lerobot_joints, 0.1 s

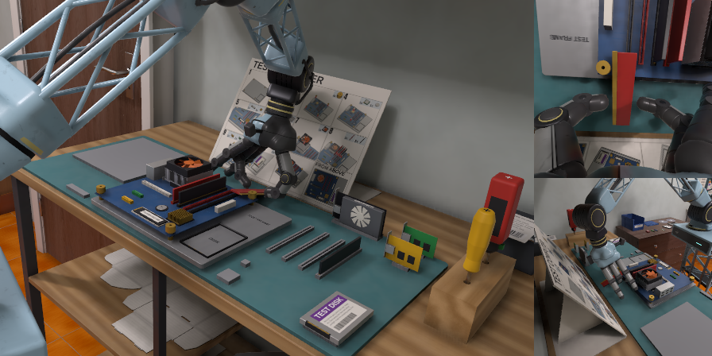R joints -3 49 28 81 -17 71 -71, 720 254 30, -28 -5 -96, -23 97 2, 44, tips 0 -35 158, 30 125 156, 0 32 160, -30 118 163. Torso joints 464. Base. Camera 79 -598 514, 57 72 -39, 80 -59 8
{"j1.pos": -2.8, "j2.pos": 49.3, "j3.pos": 28.0, "j4.pos": 80.9, "j5.pos": -17.5, "j6.pos": 70.9, "j7.pos": -70.6, "grip.pos": 29, "thumb_x.pos": 0.0, "thumb_y.pos": -34.8, "thumb_z.pos": 158.3, "index_x.pos": 30.3, "index_y.pos": 125.0, "index_z.pos": 156.4, "middle_x.pos": 0.0, "middle_y.pos": 32.2, "middle_z.pos": 160.1, "ring_x.pos": -30.3, "ring_y.pos": 118.2, "ring_z.pos": 162.6, "t1.pos": 464.2, "forward.pos": 0.0, "left.pos": 0.0, "turn_left.pos": 0.0}

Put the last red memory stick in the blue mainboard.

{"j1.pos": -2.8, "j2.pos": 49.4, "j3.pos": 27.9, "j4.pos": 81.1, "j5.pos": -17.5, "j6.pos": 70.6, "j7.pos": -70.6, "grip.pos": 28, "thumb_x.pos": 0.0, "thumb_y.pos": -34.4, "thumb_z.pos": 158.2, "index_x.pos": 30.3, "index_y.pos": 124.2, "index_z.pos": 156.9, "middle_x.pos": 0.0, "middle_y.pos": 32.6, "middle_z.pos": 160.2, "ring_x.pos": -30.3, "ring_y.pos": 121.2, "ring_z.pos": 159.6, "t1.pos": 464.3, "forward.pos": 0.0, "left.pos": 0.0, "turn_left.pos": 0.0}
